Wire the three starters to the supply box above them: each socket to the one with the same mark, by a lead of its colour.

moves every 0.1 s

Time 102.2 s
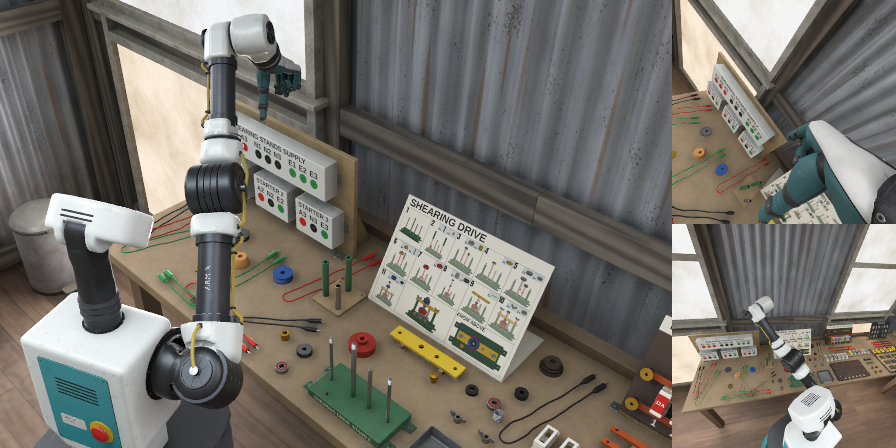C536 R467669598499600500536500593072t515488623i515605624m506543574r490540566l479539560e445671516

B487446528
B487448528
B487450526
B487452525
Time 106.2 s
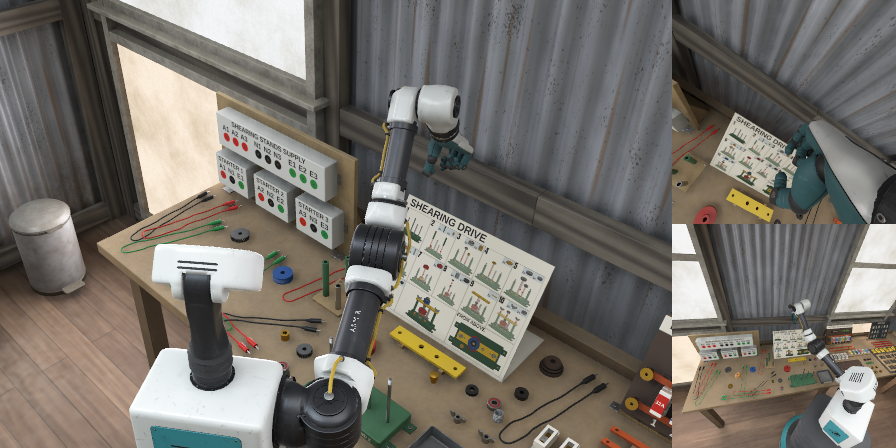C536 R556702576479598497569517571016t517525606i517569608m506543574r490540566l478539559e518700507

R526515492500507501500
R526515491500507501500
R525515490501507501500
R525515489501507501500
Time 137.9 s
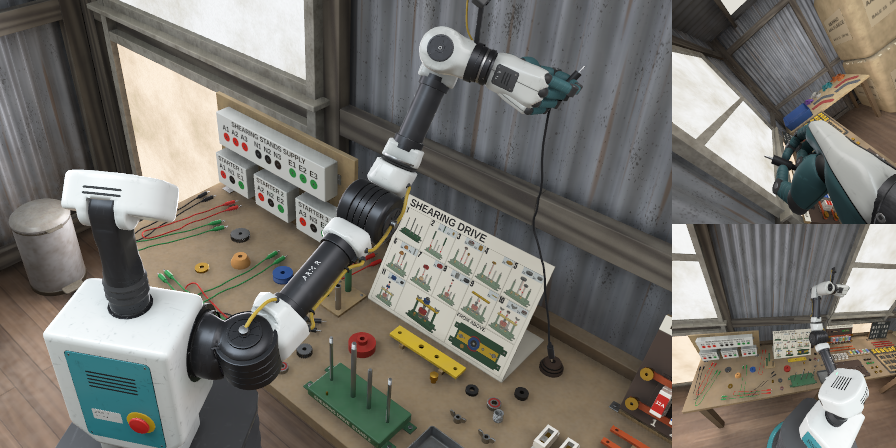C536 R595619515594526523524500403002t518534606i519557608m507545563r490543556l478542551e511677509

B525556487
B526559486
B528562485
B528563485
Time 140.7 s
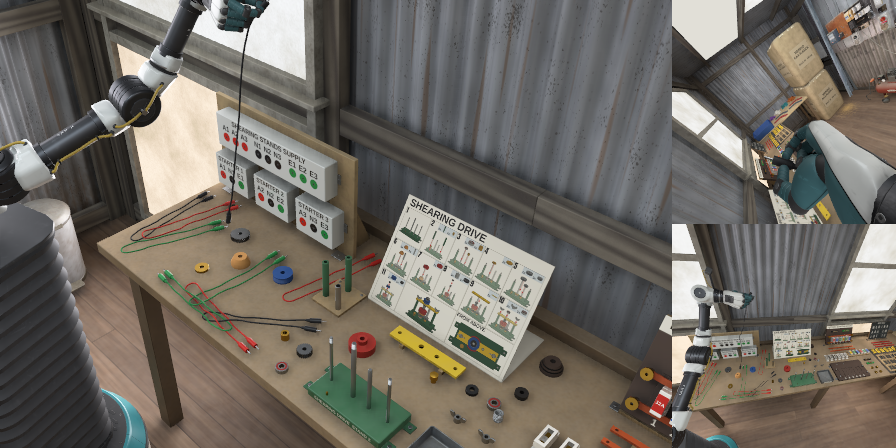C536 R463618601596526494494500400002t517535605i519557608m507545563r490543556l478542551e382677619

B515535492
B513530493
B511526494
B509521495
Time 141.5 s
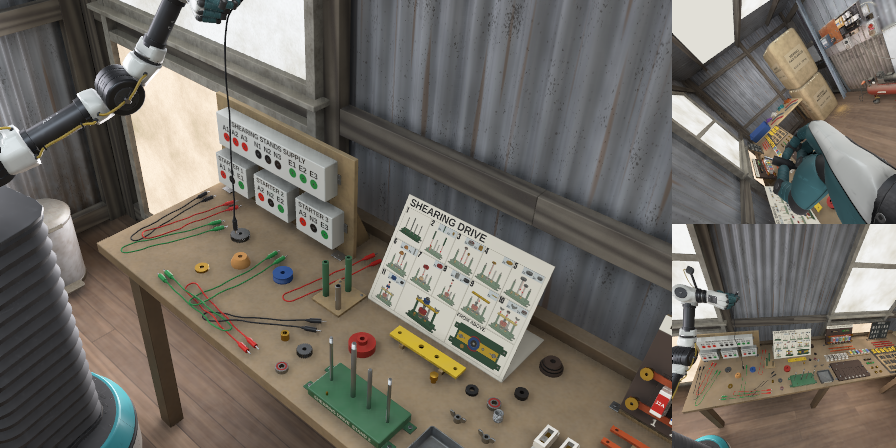C536 R451618612596526491491500400002t517535605i519557608m507545563r490543556l478542551e370677633

hold
Rt501503499
hold
hold
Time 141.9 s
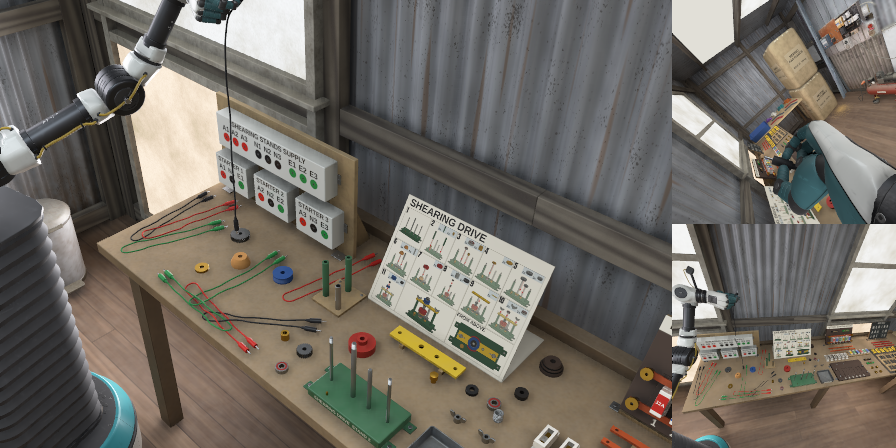C536 R451619611596526491491500400002t517534606i519557608m507545563r490543556l478542551e370677633

hold
hold
hold
hold
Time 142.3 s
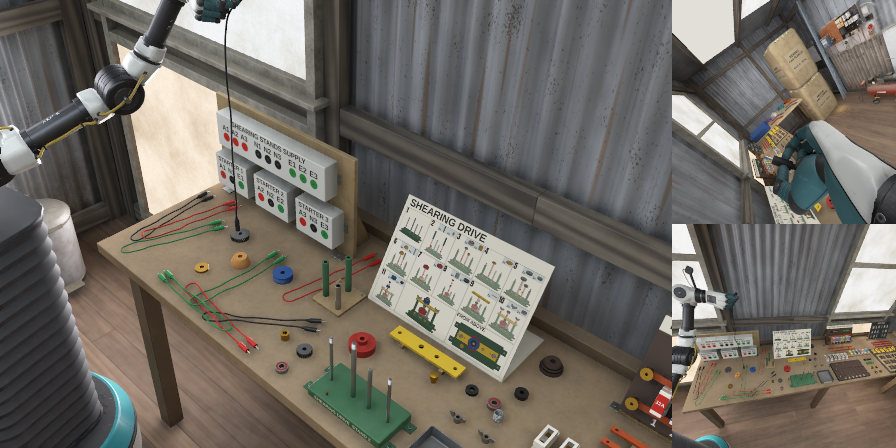C536 R451618612596526491491500400002t517534606i519557608m507545563r490543556l478542551e370677633

hold
hold
hold
hold
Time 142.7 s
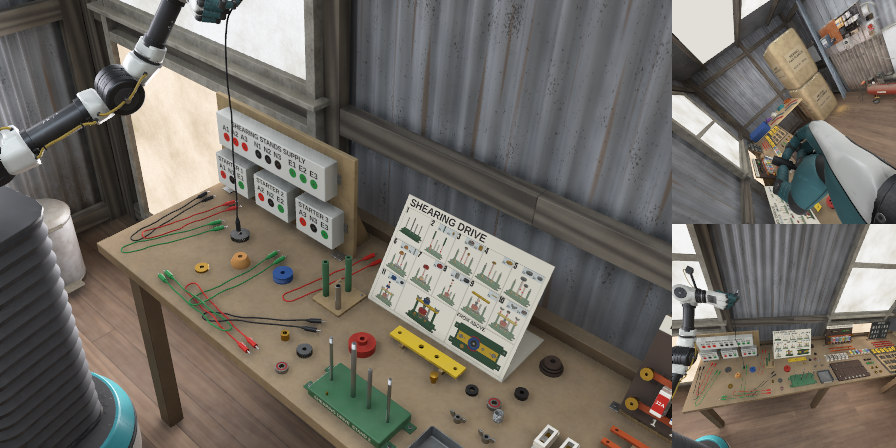C536 R451619612596526491491500400002t517534606i519557608m507545563r490543556l478542551e370677633

hold
R497498500
hold
hold
R491501515500497500500
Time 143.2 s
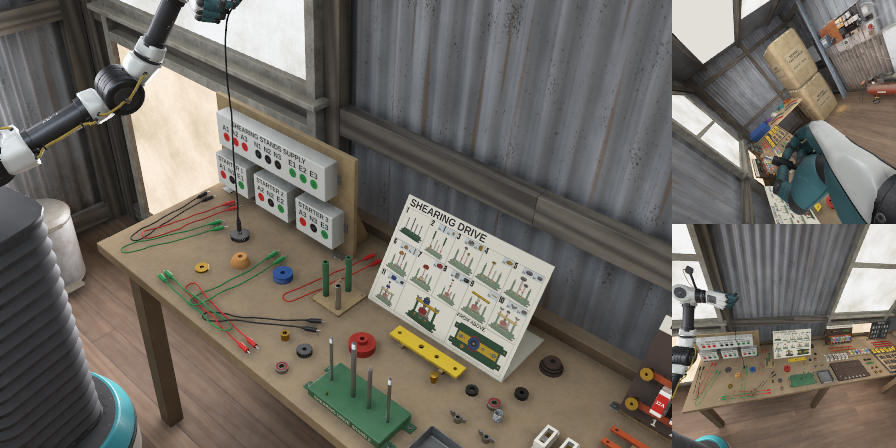C536 R451619612596526492491500400002t517534606i519557608m507545563r490543556l478542551e370677633

R485504531500494500500
R480508541500493500500
R480511540500493500500
R481514539500493500500
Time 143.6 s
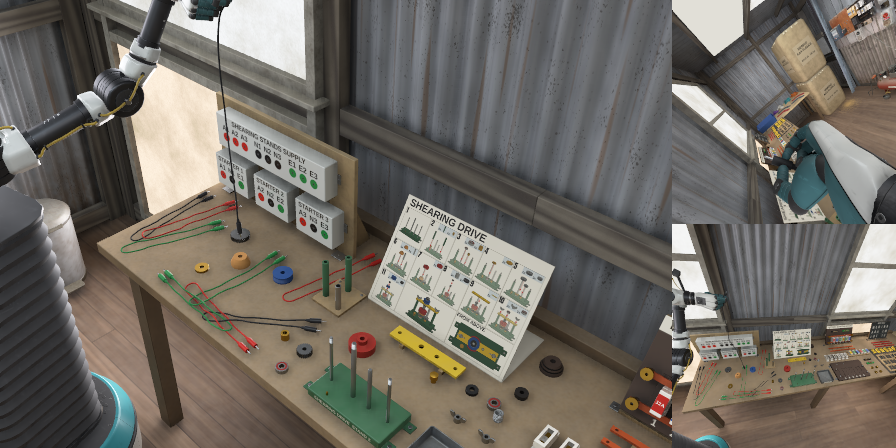C536 R444623629597526501501500400002t517534606i519557608m507545563r490543556l478542551e367682641

R482516538500493500500
R482518538500493500500
R481519538500493500500
R481521539501492500500
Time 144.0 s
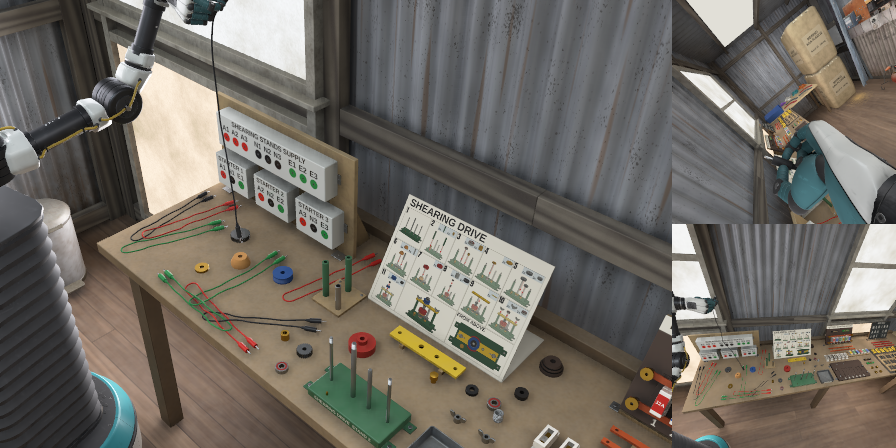C536 R438630643596526510510500401002t517534606i519557608m507545563r490543556l478542551e362691649

R481522539501492500500
R481524540500493500500
R481525539500493500500
R482526539500493500500
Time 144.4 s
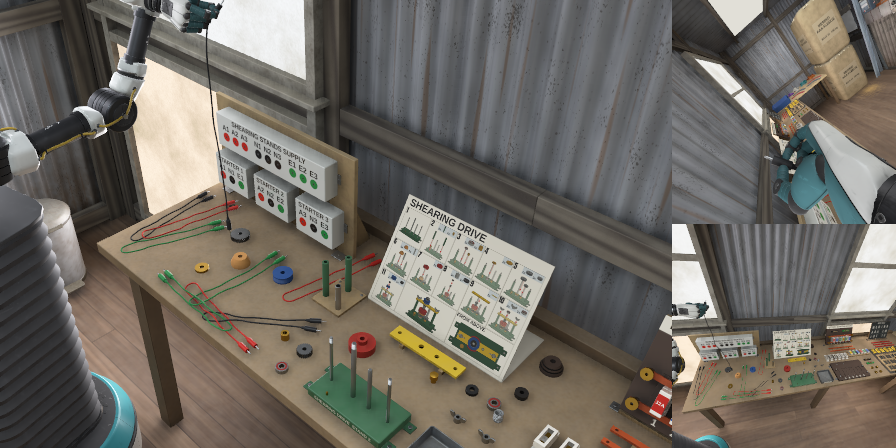C536 R430642662594525521522500402002t517534606i519557608m507545563r490543556l478542551e356701656

R483527536500493500500
R488529523
R493531508500498500500
R496531497
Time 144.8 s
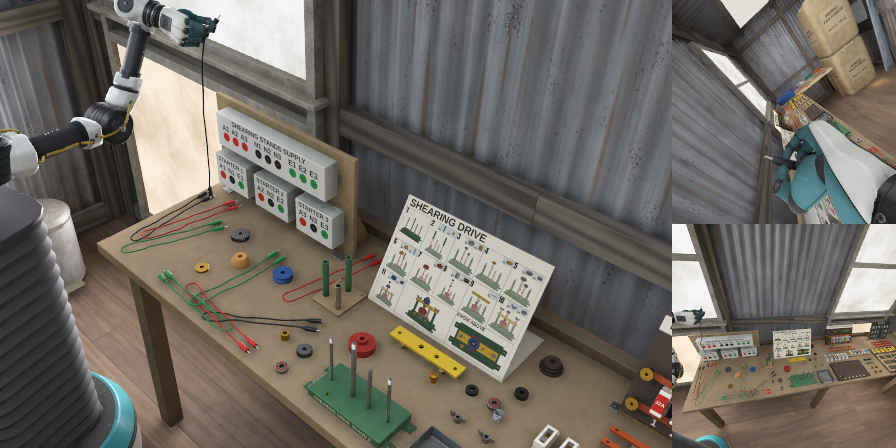C536 R426655670593525526527500404002t517534606i519557608m507545563r490543556l478542551e351713658

R495531494
R490529491500500502500
R485527488
R480527484499501502500
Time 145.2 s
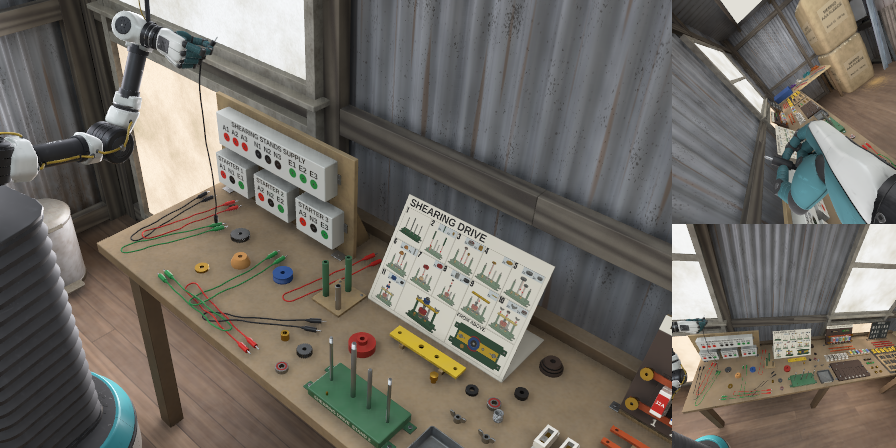C536 R423667666593527526527500404002t517534606i519557608m507545563r490543556l478542551e349726656

R477529481499502501500t501504498
R474531478500503501500
R472532476500503502500t501505497i501494497
R471532475499503503500t501507497
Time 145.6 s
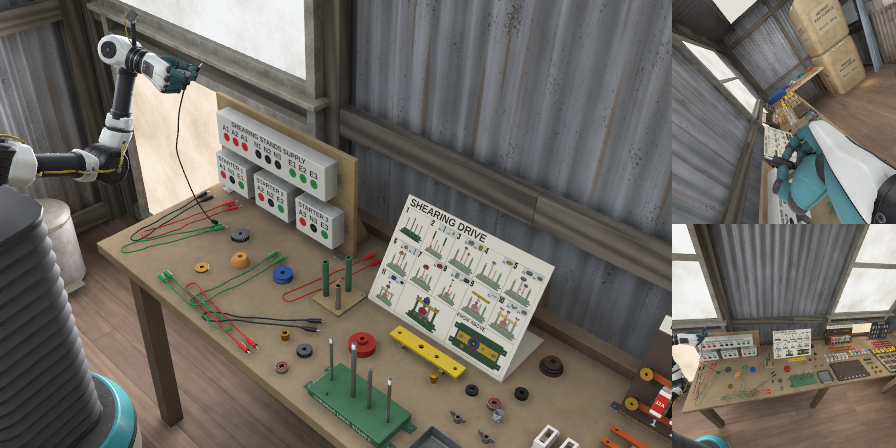C536 R412681657593529523524500403002t518535606i519557608m507545563r490543556l478542551e344740652

R470533474499503503500t501507496i501493496
R470533474499503502500t501508496i502492496
R470533473499503502500t501509495i502491495
R473530474500503503500
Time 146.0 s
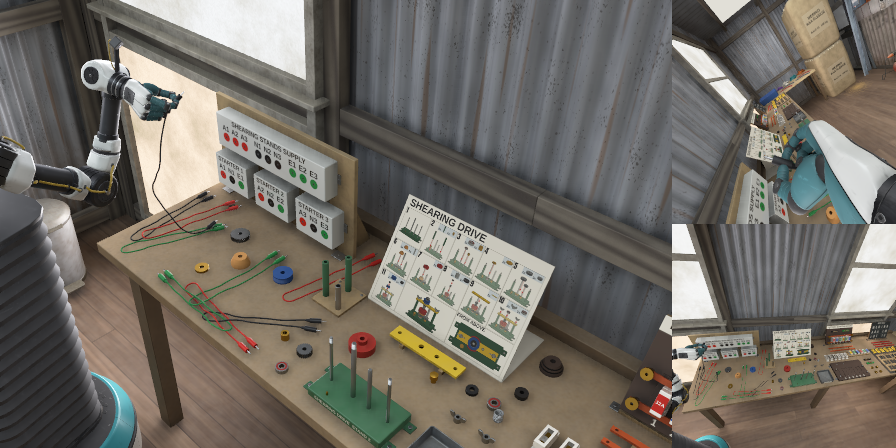C536 R401695646593532520521500402002t518535605i519557608m507545563r490543556l478542551e336754647

R477526477500503503500t501510495i501490495
R483520481
R488515487t501509496i501491496
R493507493t501506498i501494498
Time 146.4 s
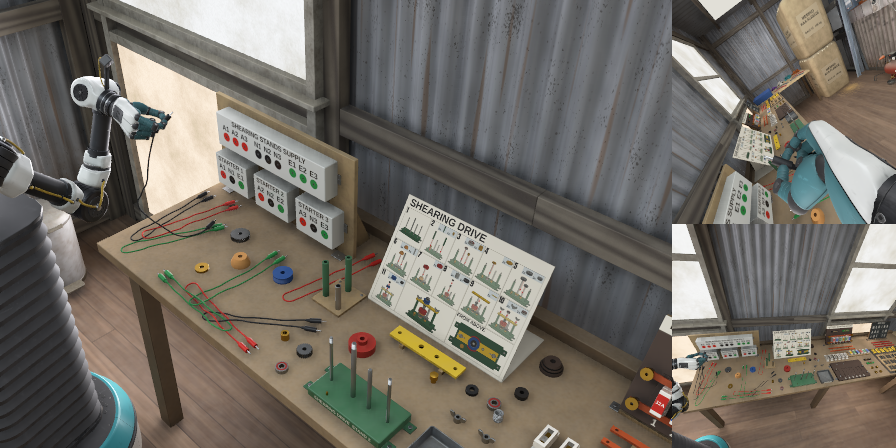C536 R395703640592534518519500402002t518535606i518557608m507545563r490543556l478542551e329762641

Rt501504498i501496498
R499498500
Ri501495497
hold
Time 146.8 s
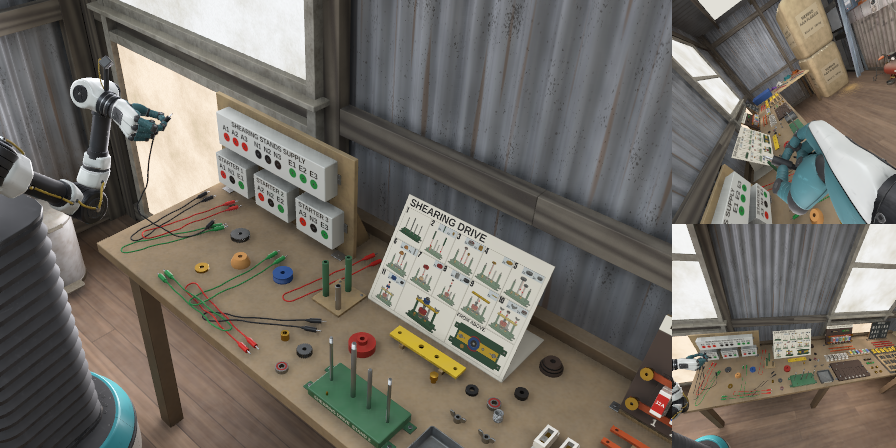C536 R395703639592534518519500402002t518534606i519557608m507545563r490543556l478542551e329763640

hold
hold
hold
hold
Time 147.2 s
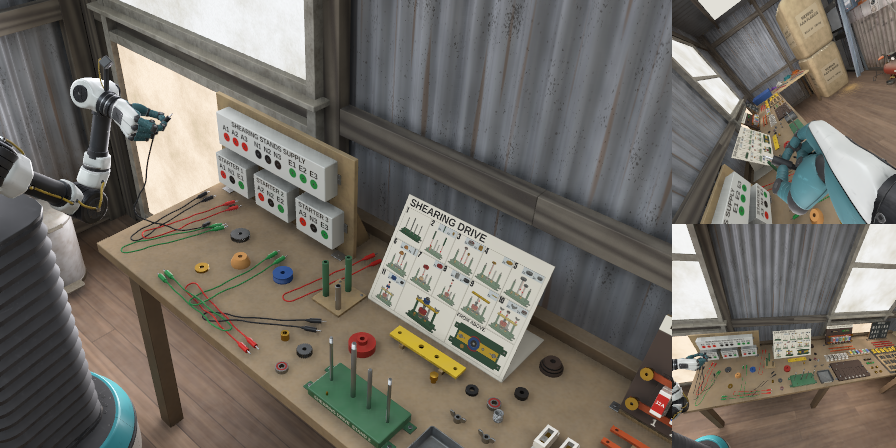C536 R395703639592534518519500402002t518535606i518557608m507545563r490543556l478542551e329763640

hold
hold
hold
hold
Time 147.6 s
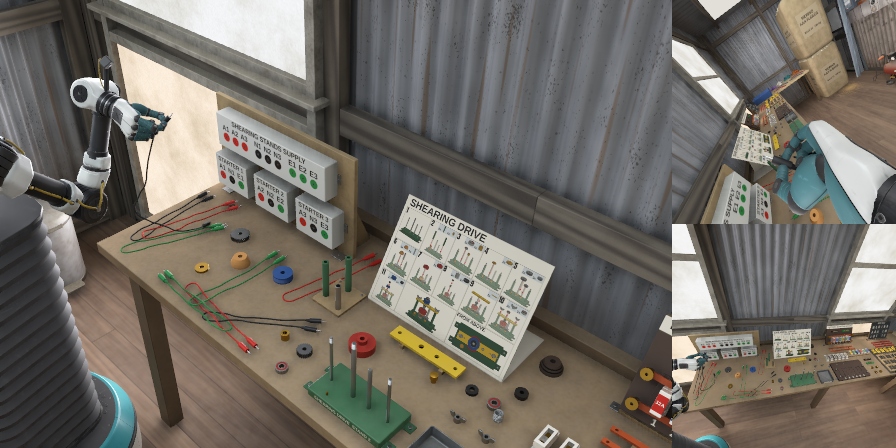C536 R395703639592534518519500402002t518535606i518557608m507545563r490543556l478542551e329763640

R502489509
R506479519500499499500
R509471528500498498500
R511469532500498498500
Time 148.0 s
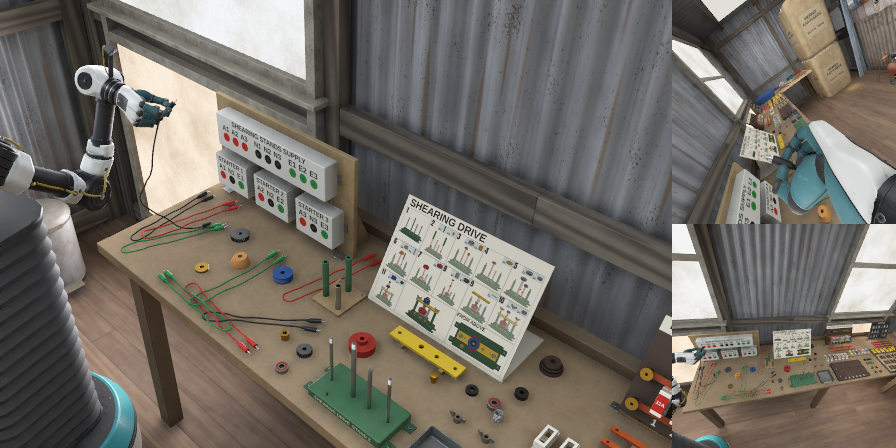C536 R398695647593533519520500402002t518535606i518557608m507545563r490543556l478542551e331757646

R512467533501498498500t500505498i501494497
R512466532501498498500t500504498i501495497
R512466532501497497500t500505498i501494497
R512467532500497497500t501507497i502493496
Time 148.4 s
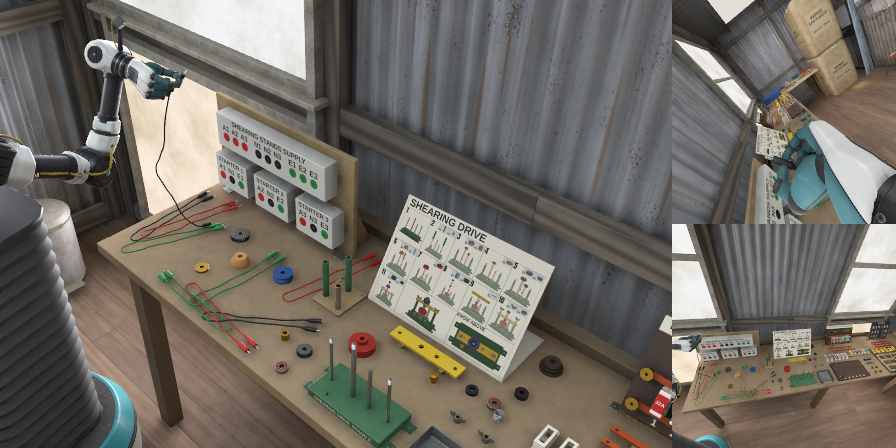C536 R404682661593530522522500403002t518534606i518557608m507545563r490543556l478542551e334744655

R511469532t501508497i502492496
R511471531500498498500t501509496i502491495
R512473531501498498500t501510495i501490494
R513473531501497498500
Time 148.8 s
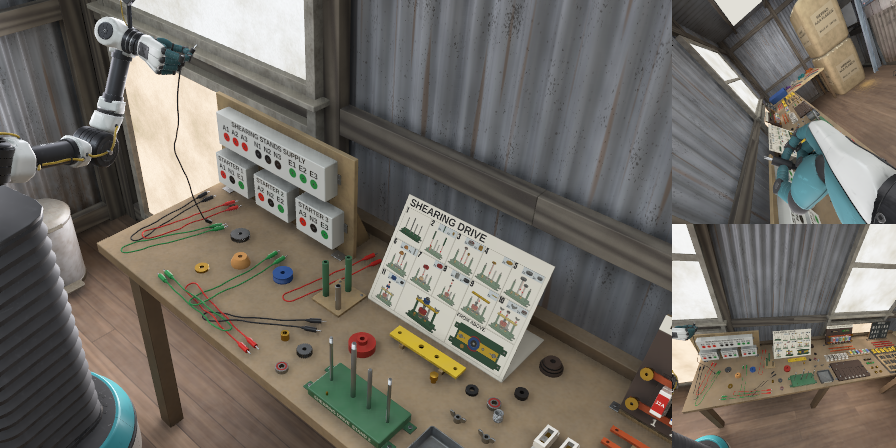C536 R410671674593528523524500403002t517535606i519557608m507545563r490543556l478542551e337732661

R512472531501498498500t501509496i501491495
R511472528500498498500t502510495
R509475521i502490495
R508476514
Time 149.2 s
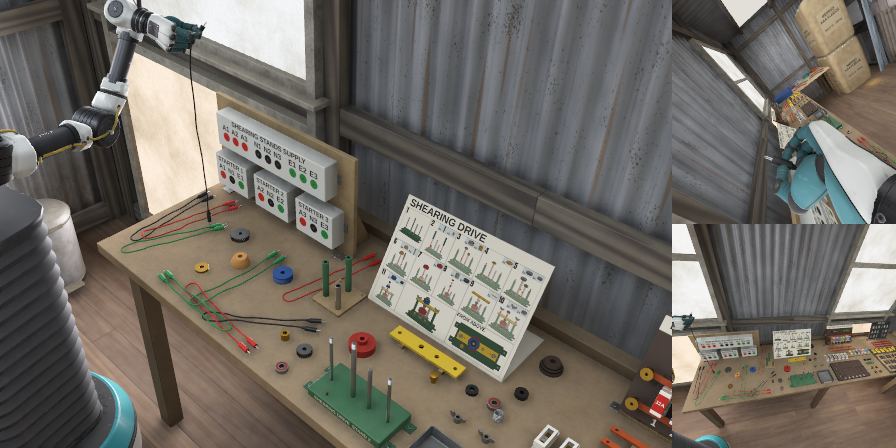C536 R415662684593526525526500403002t518535606i519556608m507545563r490543556l478542551e339719664

R507477508501499499500t501509496i501492496
R507477503t501506497i501495497l500500499
R508480499t501504498
R509485495
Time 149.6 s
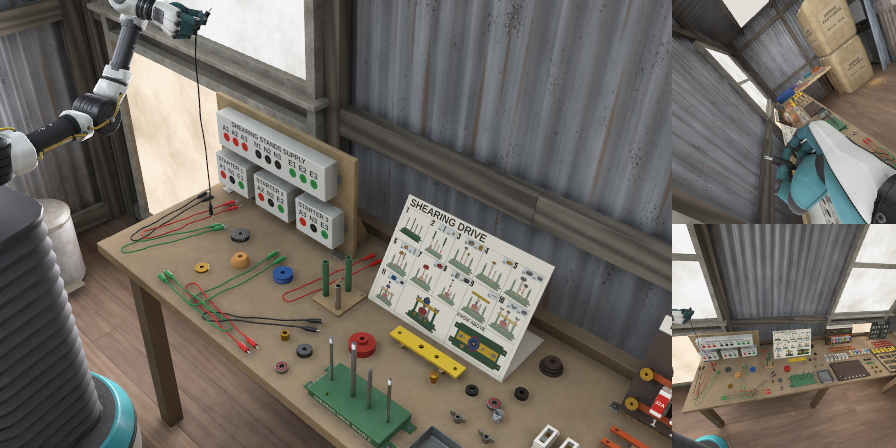C536 R419653686593526526527500404002t518534606i519557608m507545563r490543556l478542550e342709665

R509490492l501500500
R509493490t500505498
R509496490
R508497490
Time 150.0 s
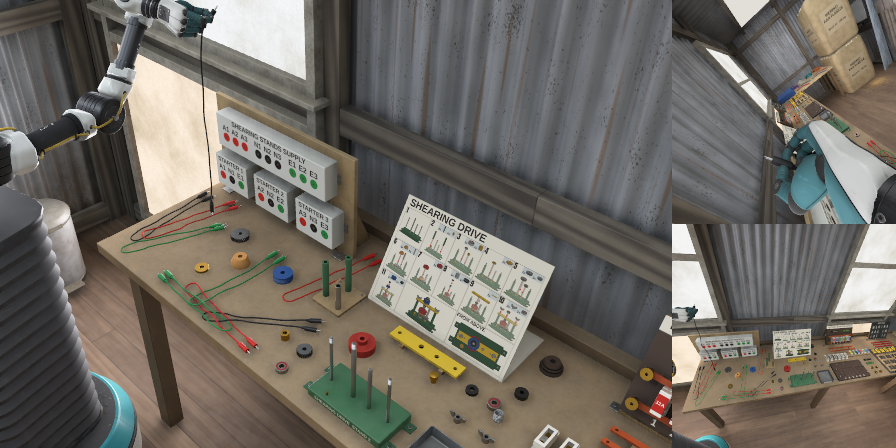C536 R424652682593526526527500404002t517534606i519557608m507545563r490543556l478542550e345707663

R507498489
R507498489
R508498489
R508498489
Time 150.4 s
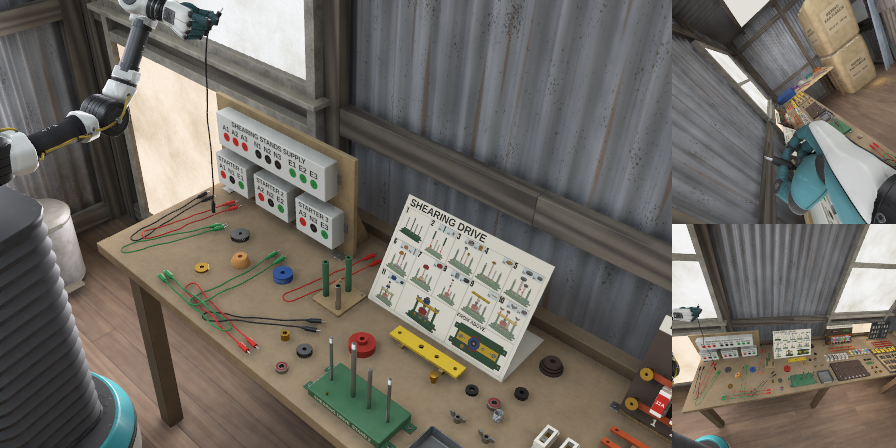C536 R428652678593525526527500404002t517534606i519557608m507545563r490543556l478542550e348708661

R508498489
R507498490
R503498493
hold
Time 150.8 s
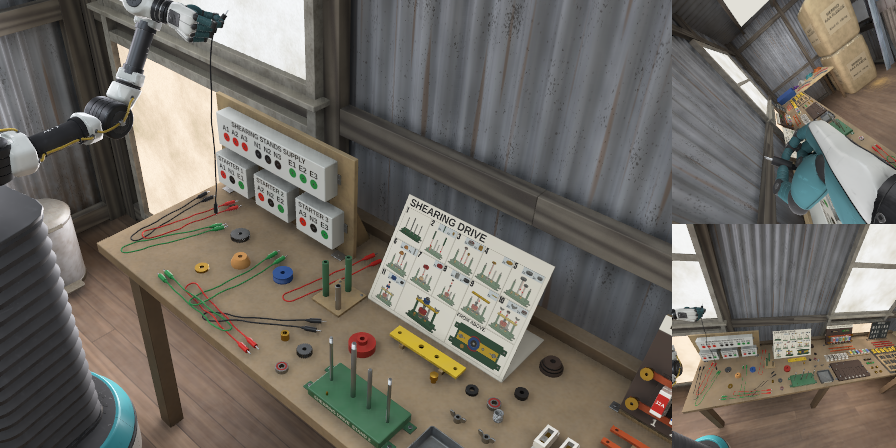C536 R431652675593526526527500404002t517534606i519557608m507545563r490543556l478542550e351709659

R498498500
hold
hold
hold
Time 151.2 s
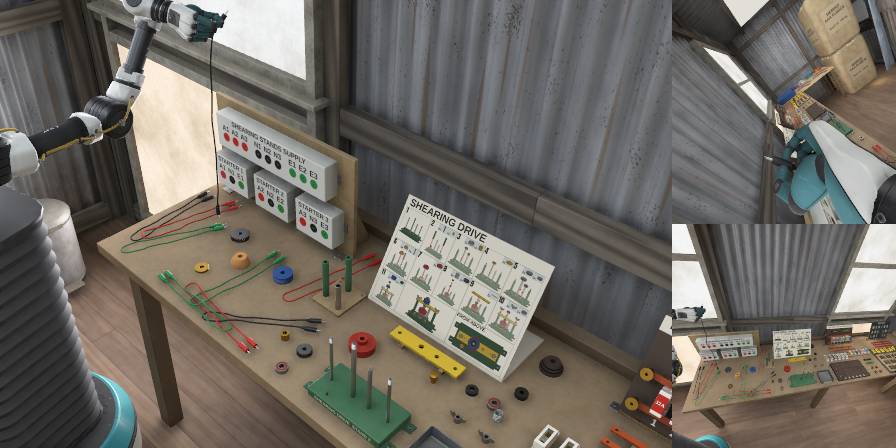C536 R431652675593526526527500404002t517534606i519557608m507545563r490543556l478542550e351709659

hold
hold
hold
hold
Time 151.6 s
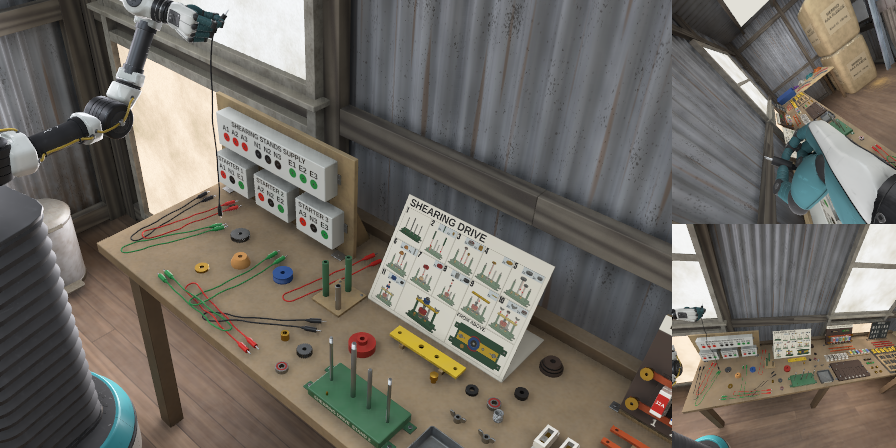C536 R431652675593526526527500404002t517534606i519557608m507545563r490543556l478542550e351709659

Rt501505498i500496498
hold
hold
hold
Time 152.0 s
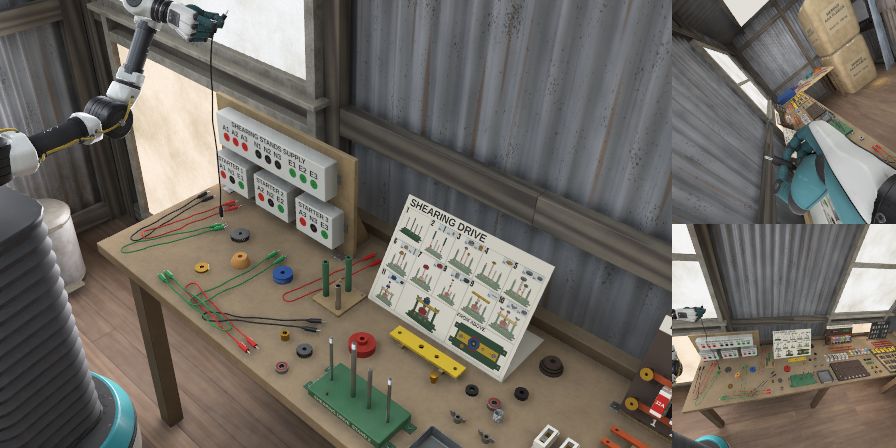C536 R431652675593526526527500404002t517534606i518557608m507545563r490543556l478542550e351709659

hold
hold
hold
hold
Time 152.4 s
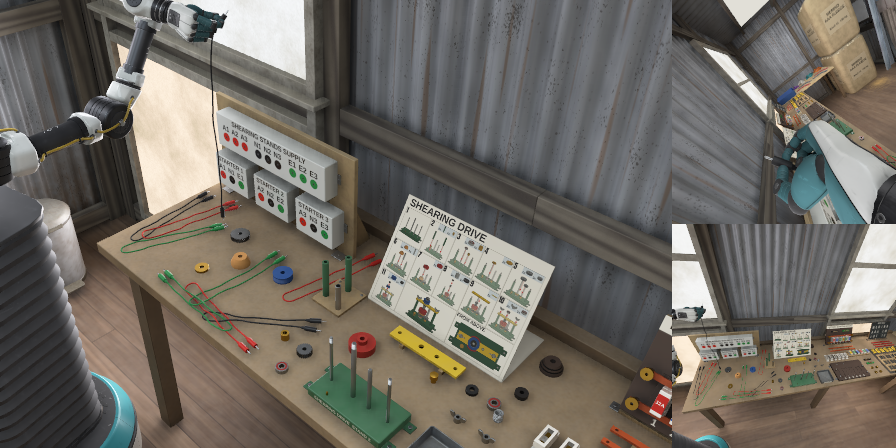C536 R431652675593526526527500404002t517534606i518557608m507545563r490543556l478542550e351709659

hold
hold
hold
hold
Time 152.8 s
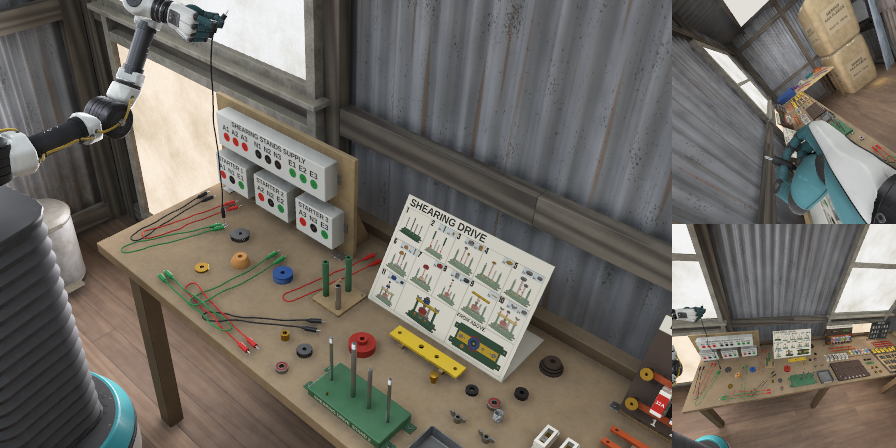C536 R431652675593526526527500404002t517534606i518557608m507545563r490543556l478542550e351709659

hold
hold
hold
hold
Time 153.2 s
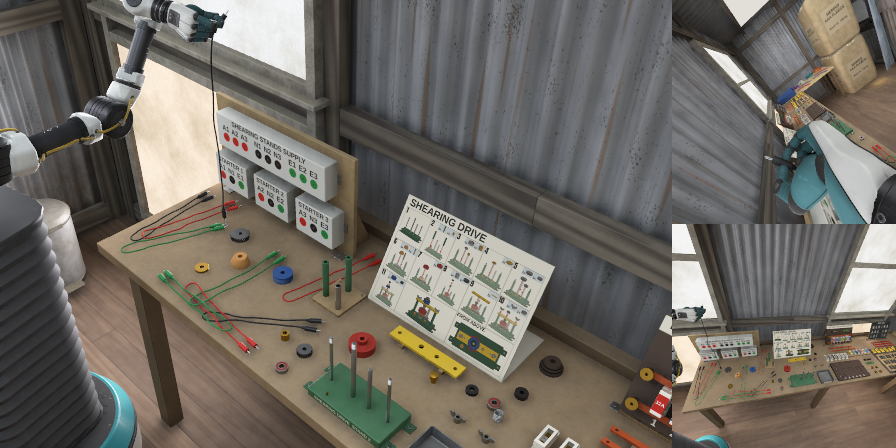C536 R431652675593526526527500404002t517534606i518557608m507545563r490543556l478542550e351709659

hold
hold
hold
hold
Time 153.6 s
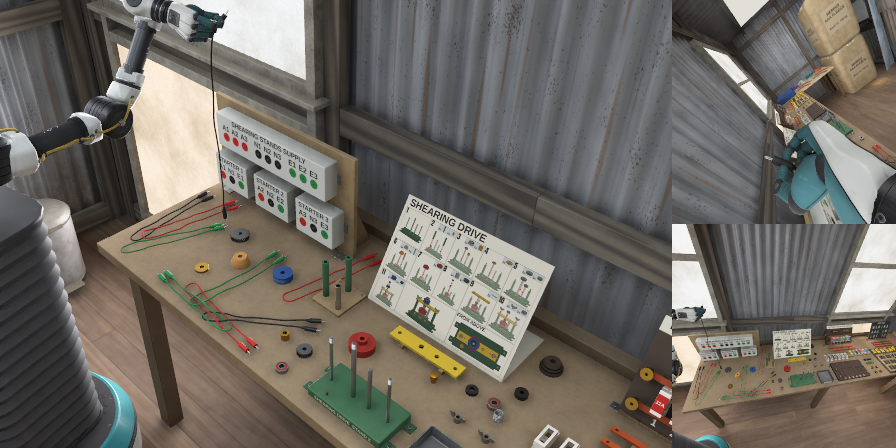C536 R431652675593526526527500404002t517534606i518557608m507545563r490543556l478542550e351709659

hold
hold
hold
hold
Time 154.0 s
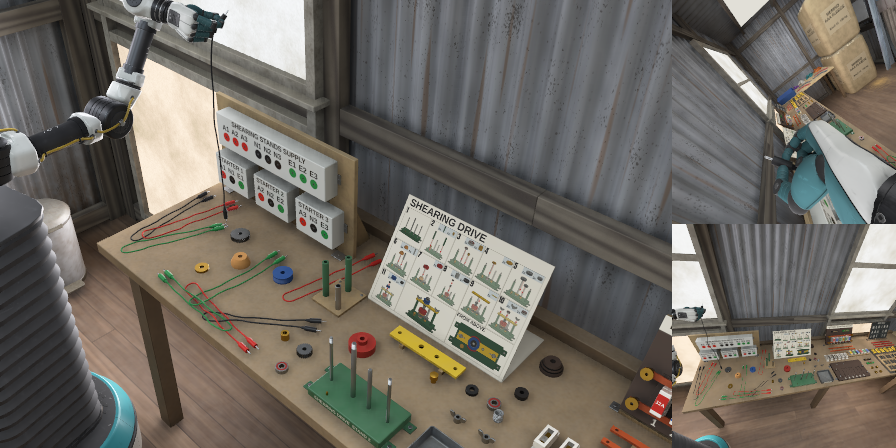C536 R431652675593526526527500404002t517534606i518557608m507545563r490543556l478542550e351709659

hold
hold
hold
hold
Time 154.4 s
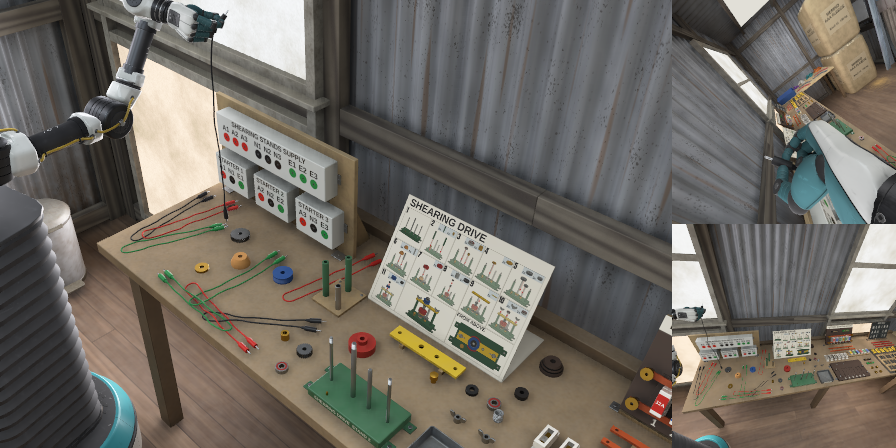C536 R431652675593526526527500404002t517534606i518557608m507545563r490543556l478542550e351709659

hold
hold
R498504497
R499510494
R499515491
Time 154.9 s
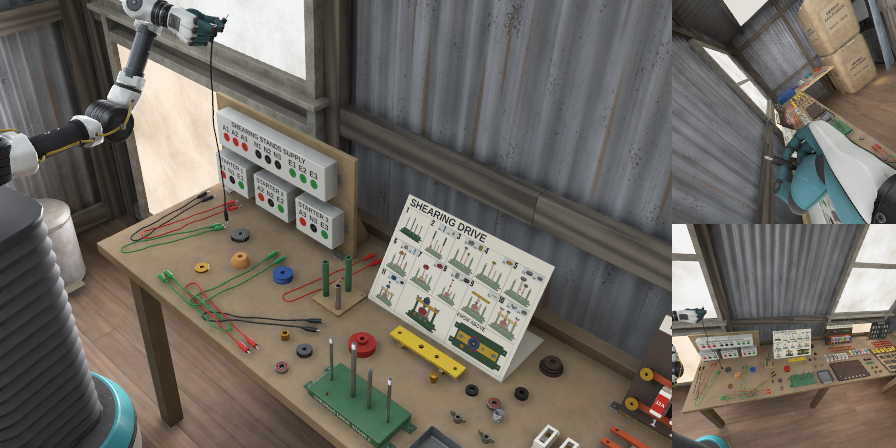C536 R431654674593526526527500404002t517534606i518557608m507545563r490543556l478542550e351711658

R497517489
R494517487
R491516485
R486513482
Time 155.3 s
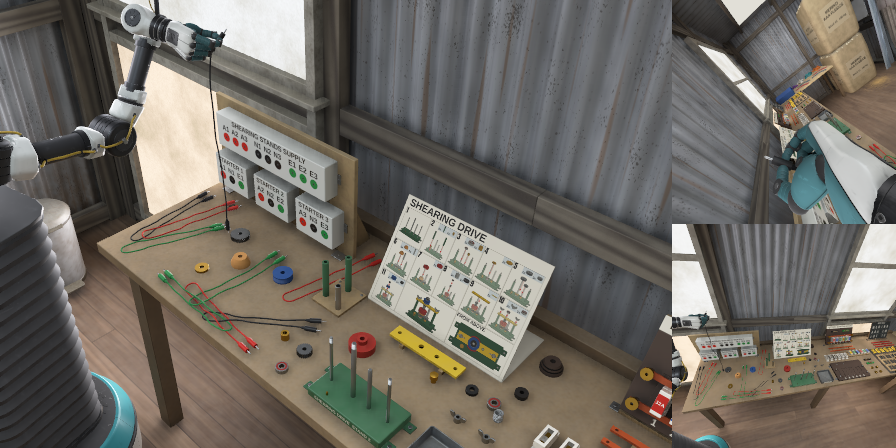C536 R429662668593525526527500404002t517534606i518557608m507545563r490543556l478542550e352720656

R482513479
R478514477500501501500
R475517476499502502500
R473521475499503502500t502506497
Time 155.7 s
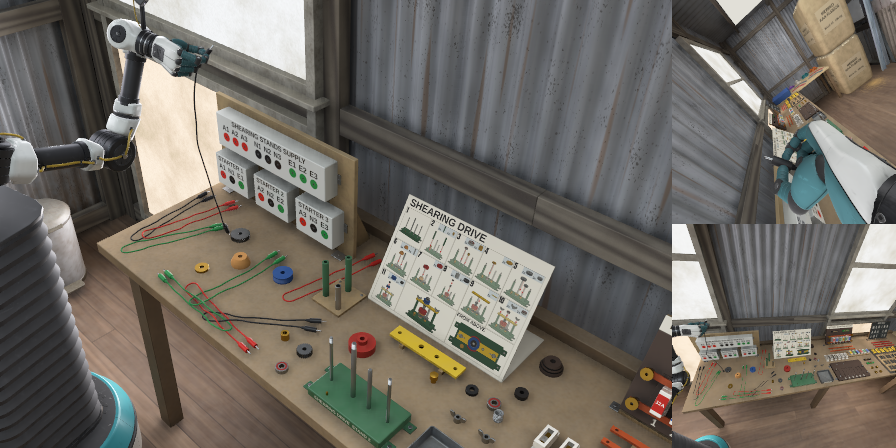C536 R420669659593527525526500403002t517534606i518557608m507545563r490543556l478542550e350730653

R471526474500503501500t501507497i501494497
R471530473500504501500t501508496i501493496
R470532472499505502500t501509496i501492496
R471534472499506503500t502509495i502491495
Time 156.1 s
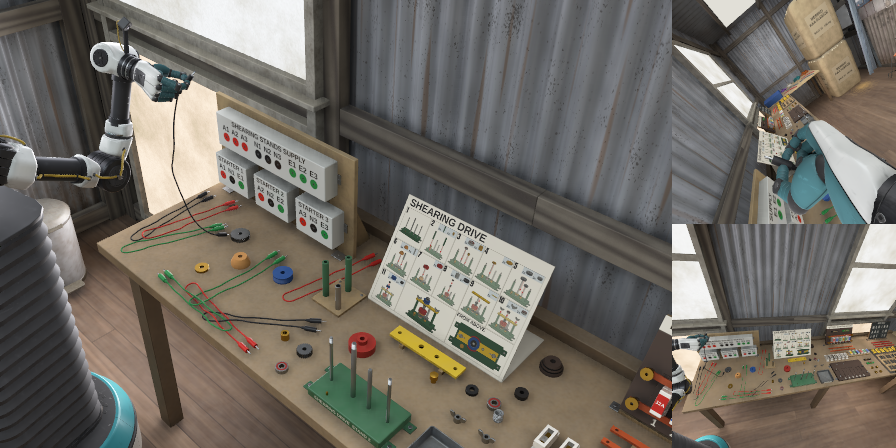C536 R411680649594528521522500402002t518535606i518557608m507545563r490543556l478542550e346743649

R472536473499506503500t502510495i502490495
R475535475500505502500
R479533477500505502500
R485526482500506503500
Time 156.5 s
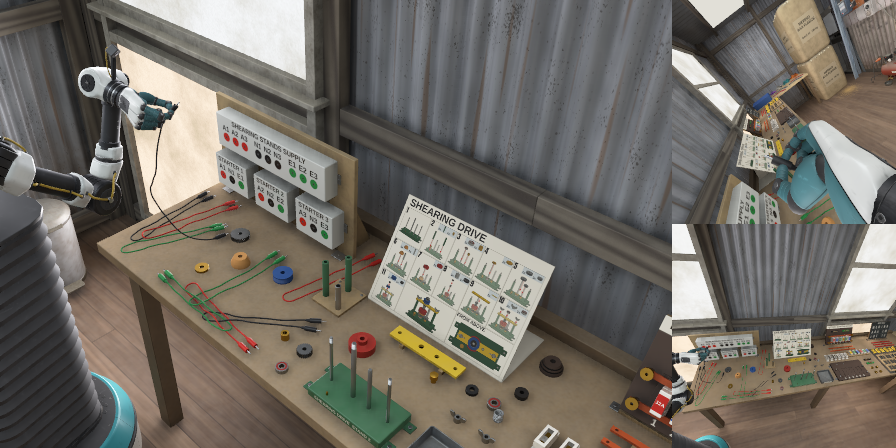C536 R400697637594532513514500401001t518535606i519556608m507545563r490543556l478542550e339757641

R491519487500506503500
R496509494t501509495i502491495
Rt500506497i501494497
Rt500505498i500496498
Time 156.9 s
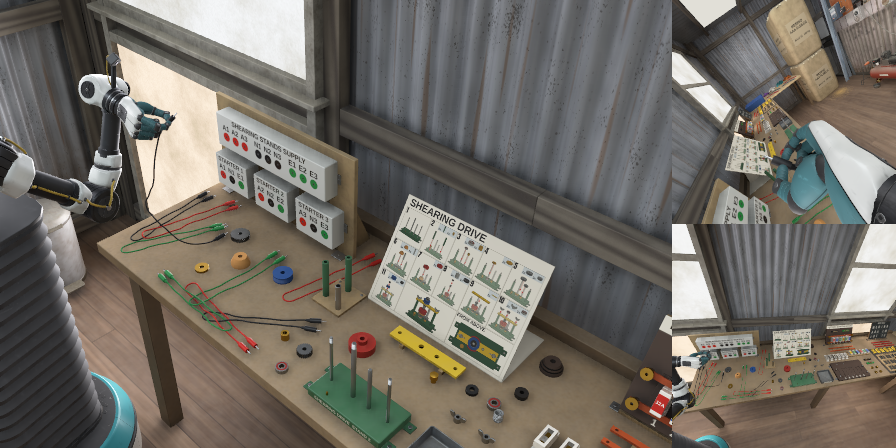C536 R399701635594534509510500400002t518534606i519557608m507545563r490543556l478542550e338761638

hold
hold
hold
hold
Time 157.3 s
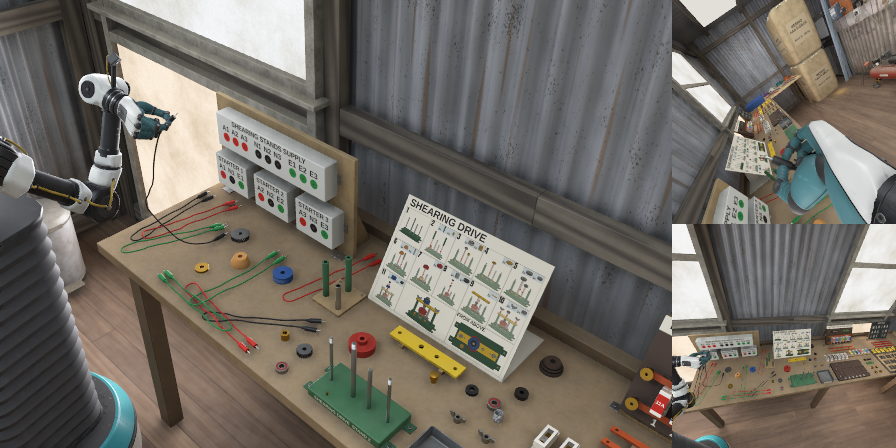C536 R399701635594534509510500400002t518534606i518557608m507545563r490543556l478542550e338760638

hold
hold
R499500499
R506508497500500499500
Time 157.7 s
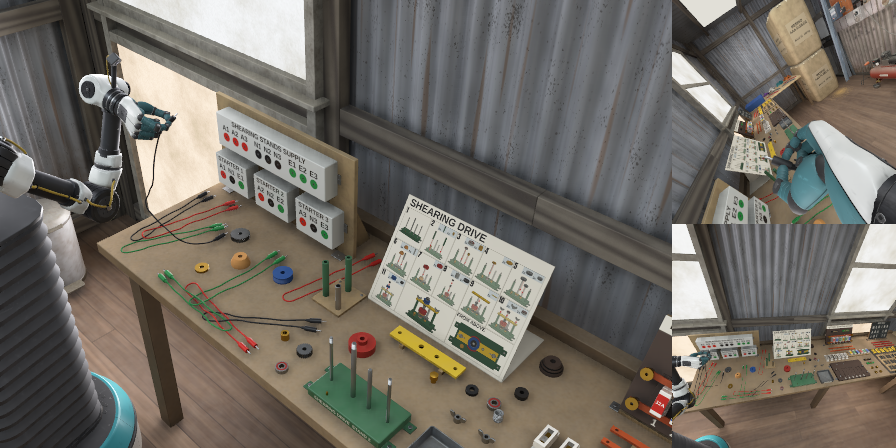C536 R399701635594534509510500400002t518534606i518557608m507545563r490543556l478542550e338761638

R515518495500500497500
R524528493499499497500
R529535493t501504498m500499501r500499501l500500501
R531540497500497501500i501495497
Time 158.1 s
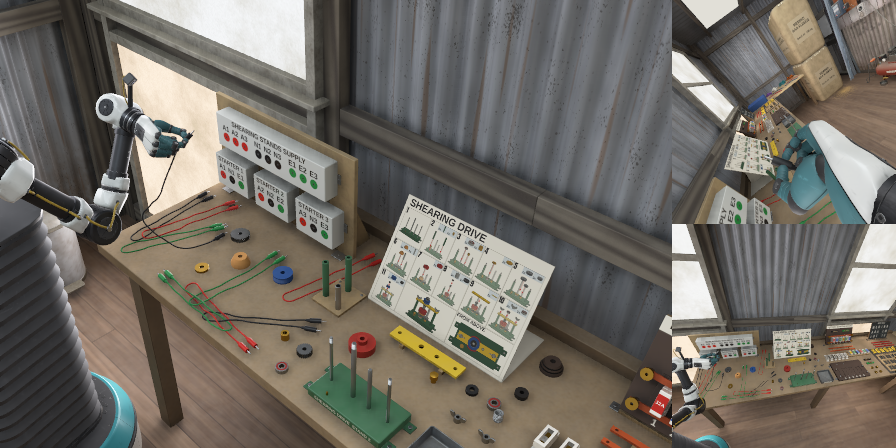C536 R410714632595531510511499401002t518534606i518557608m507545563r490543556l478542551e342768622

R529542501500496503500t501505497i501494497
R523537504499495505500t500506497r500501499
R517529505499496506500t500507497i501493496m500501499
R514524506499496506500t501508496i502492495
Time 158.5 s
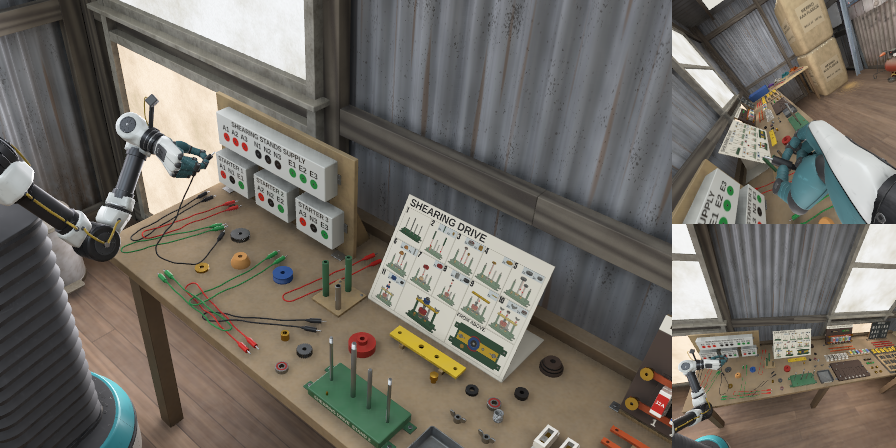C536 R419728634592536515516499401001t518534606i518557608m507545563r490543556l478542551e344771608

R514523506499496506500t501505498i501495497
R513523506498495507500t501504498i501496498
R512524506498495507500m500500501r500499501
R511524507498494507500
